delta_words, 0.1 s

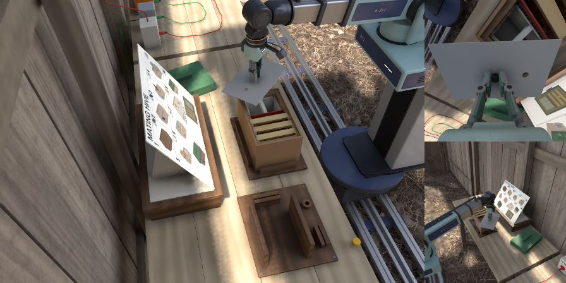R 94 791 987, 0 100 1, -55 1 -83, 15. Camera 987, -5 75 66, 100 7 0

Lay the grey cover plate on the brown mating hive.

R right 9 up 5 near 42 ccw 20 close 7
